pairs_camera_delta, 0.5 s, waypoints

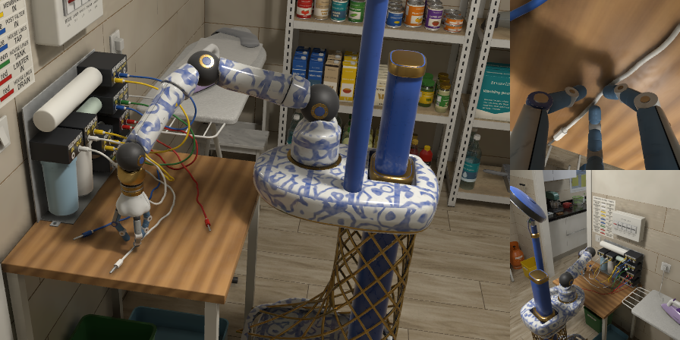R -329 184 1824, -5 87 49, 99 11 -10, 26, tips 0 -21 146, 18 10 147, -18 10 146. Base. Camera 1075, 4 -88 -48

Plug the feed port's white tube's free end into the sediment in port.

position x=-12 y=-22 z=-43 rotation rx=-0.1 ry=+1.7 rz=+1.0 grip=-1 thumb thumb_x=+0 thumb_y=+1 thumb_z=+0 index index_x=+0 index_y=+0 index_z=+0 middle middle_x=+0 middle_y=+0 middle_z=+0 | base forward=+0 left=+0 turn_left=+0.0
